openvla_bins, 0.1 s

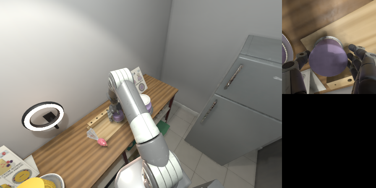R -223 205 1072, 1 72 70, -92 27 -27, 118, tips 0 -72 176, 30 69 178, 0 70 178, -30 69 178. Base. Camera 962, 0 -71 -70

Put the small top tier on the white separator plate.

128 128 128 128 128 128 199 128 128 128 128 128 128 128 128 128 128 128 128 128 128 128
